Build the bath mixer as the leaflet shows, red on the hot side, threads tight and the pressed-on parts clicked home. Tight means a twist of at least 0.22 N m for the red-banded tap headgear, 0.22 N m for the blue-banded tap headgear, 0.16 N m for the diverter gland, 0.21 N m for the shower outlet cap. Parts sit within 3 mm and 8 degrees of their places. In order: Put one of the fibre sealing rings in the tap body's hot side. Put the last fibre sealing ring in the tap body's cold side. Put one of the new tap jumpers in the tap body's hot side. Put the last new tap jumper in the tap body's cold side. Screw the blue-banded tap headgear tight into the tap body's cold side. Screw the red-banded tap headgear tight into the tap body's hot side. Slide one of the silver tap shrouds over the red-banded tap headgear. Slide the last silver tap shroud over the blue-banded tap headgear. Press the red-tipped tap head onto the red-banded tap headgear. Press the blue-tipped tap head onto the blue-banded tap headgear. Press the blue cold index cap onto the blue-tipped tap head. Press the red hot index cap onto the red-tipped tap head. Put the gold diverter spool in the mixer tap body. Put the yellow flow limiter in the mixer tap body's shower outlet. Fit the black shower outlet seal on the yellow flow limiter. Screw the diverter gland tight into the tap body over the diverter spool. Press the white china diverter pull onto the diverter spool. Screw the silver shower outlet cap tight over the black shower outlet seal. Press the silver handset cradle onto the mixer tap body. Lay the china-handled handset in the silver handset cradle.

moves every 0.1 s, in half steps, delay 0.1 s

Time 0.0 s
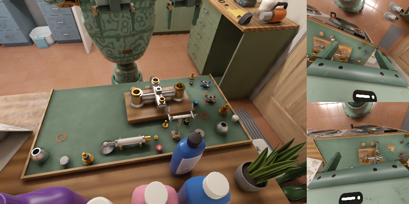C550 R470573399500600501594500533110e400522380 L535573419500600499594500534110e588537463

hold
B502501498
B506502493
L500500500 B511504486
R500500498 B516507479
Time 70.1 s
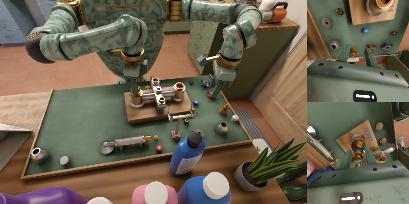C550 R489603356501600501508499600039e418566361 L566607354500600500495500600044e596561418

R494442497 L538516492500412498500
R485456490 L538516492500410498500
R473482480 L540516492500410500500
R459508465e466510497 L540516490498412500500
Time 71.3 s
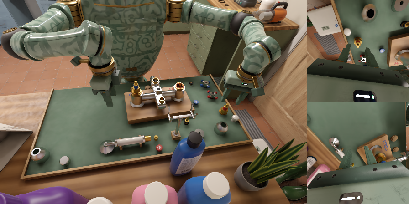C550 R469605338501600501508499600039e401566361 L583615350500600500403500525044e598568420

hold
hold
hold
L500512502
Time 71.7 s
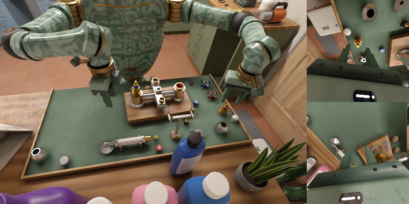C550 R469605338501600501508499600039e401566361 L583615350500600500403500525044e598568420

L502528502
L502538502
L500542502
L498542502
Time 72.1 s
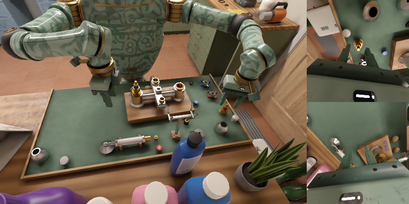C550 R469605338501600501508499600039e401566361 L583624351500600500403500525044e598572420

L498540502
L498534500
L500524500
L500512502
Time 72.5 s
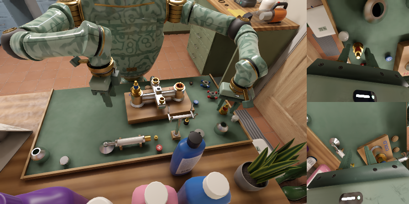C550 R469605338501600501508499600039e401566361 L583630350500600500403500525044e598576420

hold
hold
L500498500500500500460
L500498500500500500460
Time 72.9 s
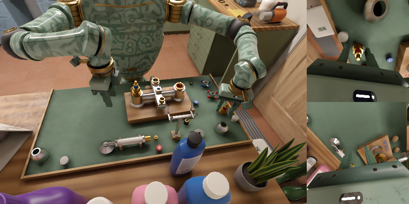C550 R469605338501600501508499600039e401566361 L583631350500600500403500525035e598576420

L500498502500500500464
hold
hold
hold
L498486502500498500500
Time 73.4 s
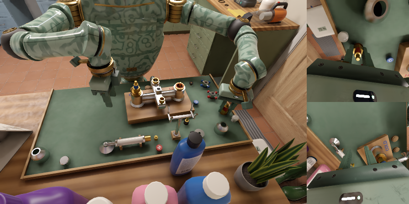C550 R469605338501600501508499600039e401566361 L583631350500600500403500525025e598576420

L496470501500492500500
L483462505500474500500
L468462513500452500500
L455462517500432500500
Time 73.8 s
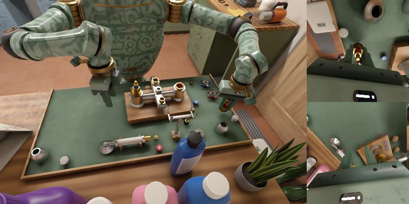C550 R469605338501600501508499600039e401566361 L578623352500600500400500499025e598574420

L447460518500418500500
L442460519502414500500
L442460519502414500500
L442462519502412500500
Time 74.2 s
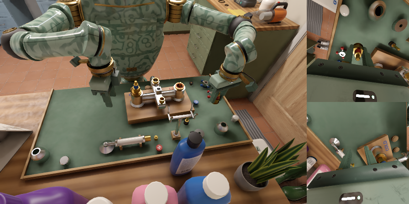C550 R469605338501600501508499600039e401566361 L567616355500600500416500446025e597573419

L442462521502412500500
L442462521500412500500
L442460519500412500500
L442462519502412500500e485482477
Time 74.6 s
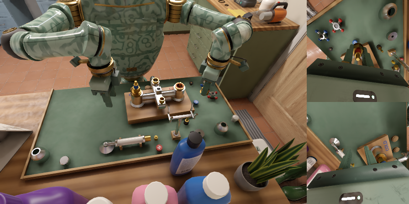C550 R469605338501600501508499600039e401566361 L555608359500600499467499406025e595573415

L444462520502414500500e483474477
L444466520502414500500e481476477
L444472522502412500500e481482477
L446482520500416500500e483488479
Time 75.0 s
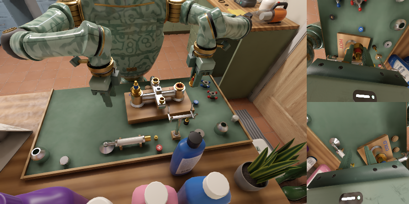C550 R469605338501600501508499600039e401566361 L543601363500600500531500405025e591569410

L451488517500424500500e481496479
L462494512500442500500
L474498510500462500500
L489500506502480500500
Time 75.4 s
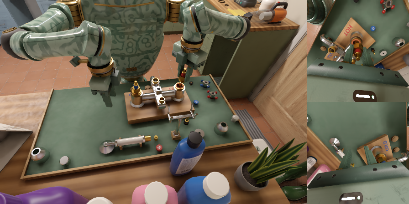C550 R469605338501600501508499600039e401566361 L534600366500600500569499428025e588569407

hold
hold
hold
L500508502498500500500
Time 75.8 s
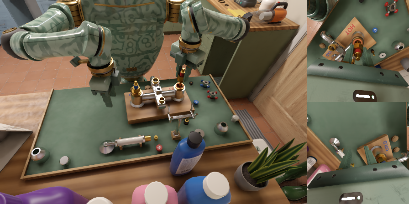C550 R469605338501600501508499600039e401566361 L534600366500600500571500430025e587569406

L500520502
L500524502
L500522500
L500520502
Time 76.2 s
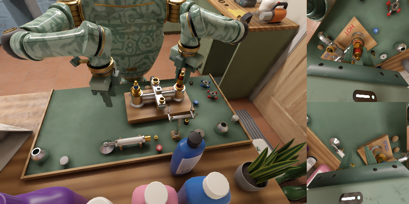C550 R469605338501600501508499600039e401566361 L534605366500600500571499430025e588573407

L500520502
hold
L500502500
hold
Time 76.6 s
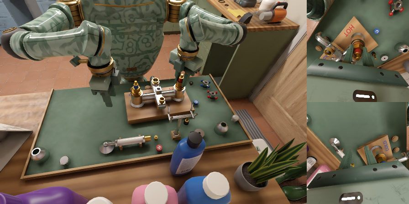C550 R469605338501600501508499600039e401566361 L534607366500600499571499430025e588574407

hold
L500502500500546500500
L500502500500592500500
L500502500500608500500
L500502500500610500500
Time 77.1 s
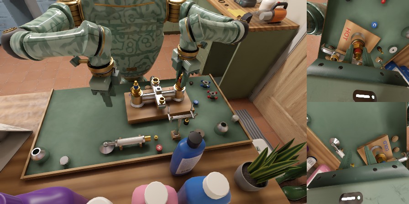C550 R469605338501600501508499600039e401566361 L534607366500600499526499403025e589571408

L500502500500610500500
L500502500500610500500
L500502502500610500500
L500502502500608500500
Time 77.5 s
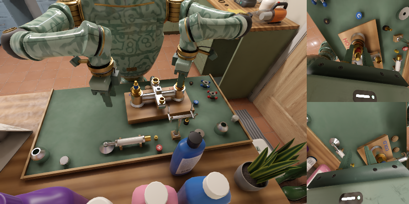C550 R469605338501600501508499600039e401566361 L534607366500600499446500416025e590565409

L500502502500608500500
L500502502500610500500
L500502502500610500500
L500502502500608500500
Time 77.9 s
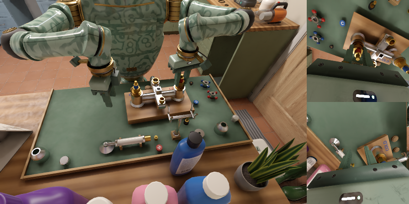C550 R469605338501600501508499600039e401566361 L534607366500600499400500492025e590561410

L500502502500608500500
L502502502500610500500
L502502502500610500500
L502502502502608500500
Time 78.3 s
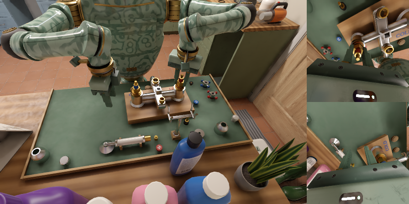C550 R469605338501600501508499600039e401566361 L534607366500600499419501559025e590557410

L502502502502608500500
L502502502500608500500
L504502503500610500500
L504502503502610500500
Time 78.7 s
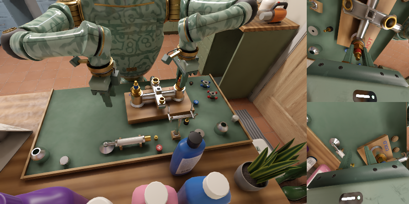C550 R469605338501600501508499600039e401566361 L534608366500600499499501600025e589554411

L504502503500608500500
L504502501500608500500
L504502501500608498500
L504502501500608498500
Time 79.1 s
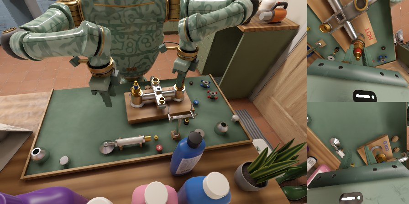C550 R469605338501600501508499600039e401566361 L534608366500600499564501577025e589551412

L504502501500608498500
L504502501500602498500
L504502501500564498500
L504502501500522498500
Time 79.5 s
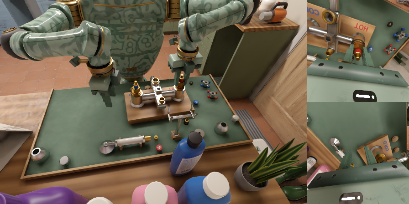C550 R469605338501600501508499600039e401566361 L534608366500600499598500518025e589549412

hold
L504502501500500498500
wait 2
L504504501500498498511
hold
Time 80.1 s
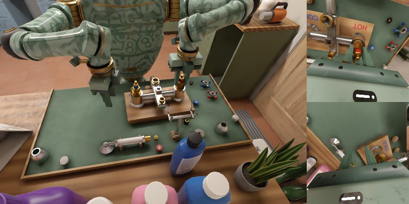C550 R469605338501600501508499600039e401566361 L534608366500600499599500517025e589549412

hold
hold
L500498502500492500500
L500498500500456500500
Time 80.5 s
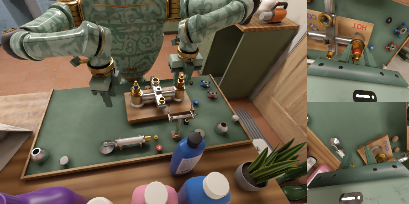C550 R469605338501600501508499600039e401566361 L534608366500600499598500520036e589549412

L500498500500416500500
L498498502500396500500
L498498502500392500500
L500498502498392500500
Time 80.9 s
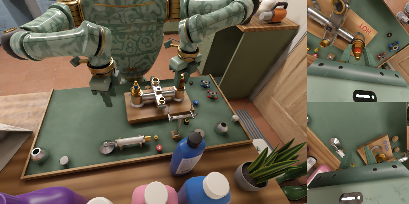C550 R469605338501600501508499600039e401566361 L534608366500600500569500572036e589551411

L500500502498394500500
L500500502500394500500
L500498500500392500500
L500498500500392500500
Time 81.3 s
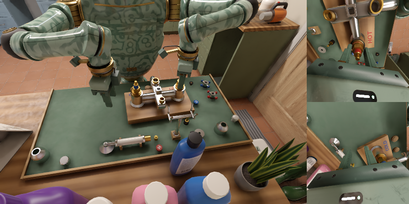C550 R469605338501600501508499600039e401566361 L534608366500600500496500600036e589554411

L500498502500394500500
L500500502500394500500
L498500500498392500500
L498500502500392500500
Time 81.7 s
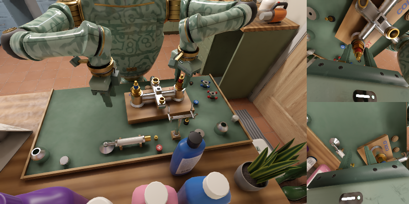C550 R469605338501600501508499600039e401566361 L534608366500600500425500566036e590557411

L500498502500394500500
L500498502500394498500
L500498500500392498500
L498500500500392500500
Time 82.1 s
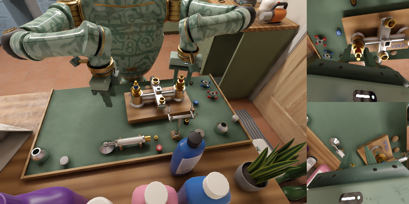C550 R469605338501600501508499600039e401566361 L534608366500600500400500492036e590561410

L500500502500394500500
L500498502500394500500
L500498502500394500500
L500500502500392500500
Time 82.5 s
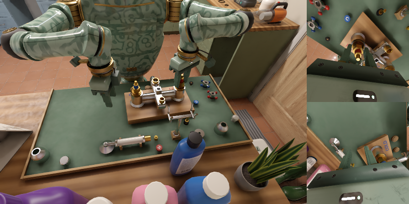C550 R469605338501600501508499600039e401566361 L534608366500600500445500417036e590565409

L500500500500392498500
L500498500500394498500
L498498502500394500500
L498500502500394500500
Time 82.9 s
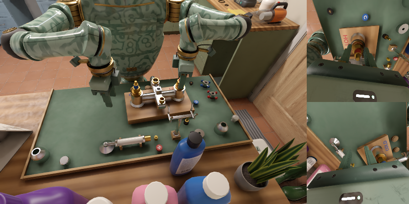C550 R469605338501600501508499600039e401566361 L534607366500600499522499402036e589570408

L500500502500400500500
L500498502500438500500
L500498502500478500500
hold
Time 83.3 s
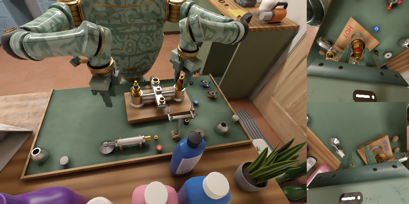C550 R469605338501600501508499600039e401566361 L534607366500600499565499424036e589573408

L500500500500500500463
hold
hold
hold
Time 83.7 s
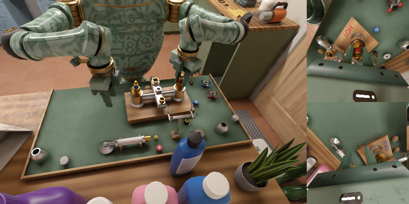C550 R469605338501600501508499600039e401566361 L534607366500600499565499424025e589573408

L500500500500508500500
L500500500500546500500e500498500
L500500500500586500500
L500500502500604500500
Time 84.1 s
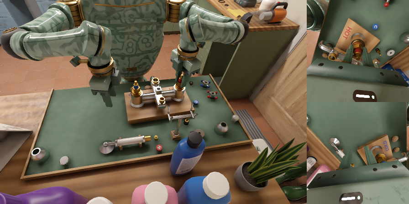C550 R469605338501600501508499600039e401566361 L534608366500600499527499404025e589571408

L500500502500606500500
L500500502500606500500
L500500502500608500500
L500500502500608500500
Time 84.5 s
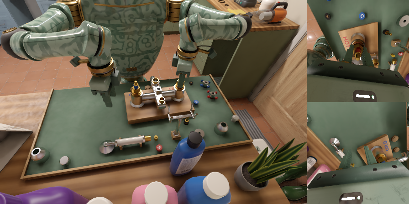C550 R469605338501600501508499600039e401566361 L534608366500600499449500414025e590566409

L500500502500606500500
L500500502500606500500
L500500502500608500500
L500500502500608500500
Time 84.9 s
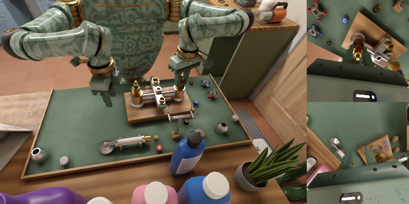C550 R469605338501600501508499600039e401566361 L534608366500600499406500467025e590562410

L502500502500606500500
L502500502500606500500
L502500502500608500500
L502500502500608500500
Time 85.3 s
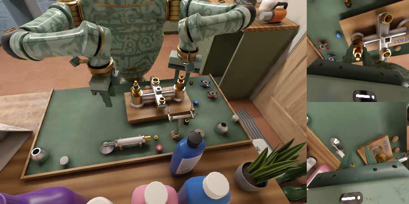C550 R469605338501600501508499600039e401566361 L534608366500600499411501545025e590558410

L502500502500606500500
L502500502500606500500
L502500502500608500500
L502500502500608500500
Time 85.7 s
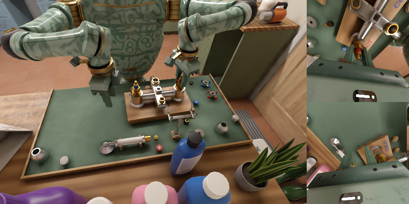C550 R469605338501600501508499600039e401566361 L534608366500600499471501596025e589554411

L504500501500606500500
L504500501502606500500
L504500501500606500500
L504500501500608500500
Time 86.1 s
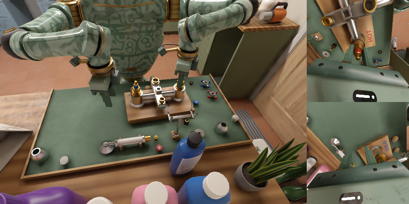C550 R469605338501600501508499600039e401566361 L534608366500600499557501582025e589552412

L504500501500608498500
L504500501500606498500
L504500501500598498500
L504500501500562498500
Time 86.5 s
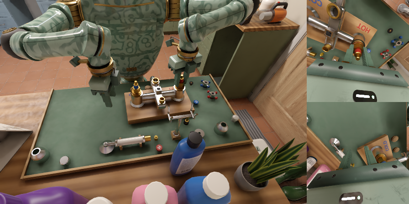C550 R469605338501600501508499600039e401566361 L534608366500600499596500528025e589549412

L504500501500524498500
hold
hold
L502500500500498498511
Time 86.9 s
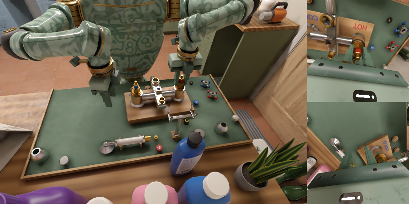C550 R469605338501600501508499600039e401566361 L534608366500600499599500517025e589549412

hold
L502500500
hold
L500498500500492500500
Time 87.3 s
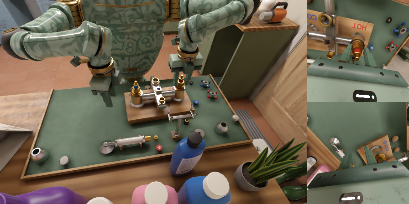C550 R469605338501600501508499600039e401566361 L534608366501600499598500518036e588549412

L500498500500454500500
L500500502500414500500
L500500502498396500500
L500498502498394500500
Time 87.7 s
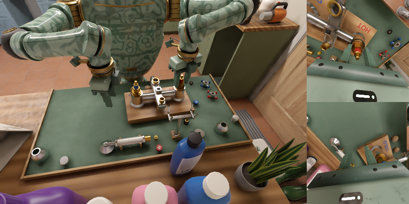C550 R469605338501600501508499600039e401566361 L534608366501600499569500572036e589550412

L500498502500394500500
L498500500500394500500
L500500500500392500500
L500498500498392500500
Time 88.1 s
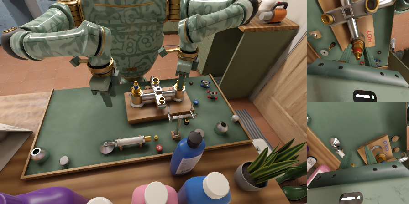C550 R469605338501600501508499600039e401566361 L534608366500600500506500600036e589553411

L500500502500392500500
L500500502500394500500
L500500502500394500500
L500498502498394500500
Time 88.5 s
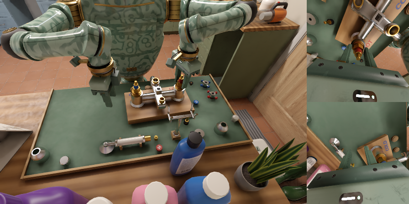C550 R469605338501600501508499600039e401566361 L534608366500600500432500574036e590557411

L498498502500392500500
L498498500500392500500
L500500502500394500500
L500500502500394498500
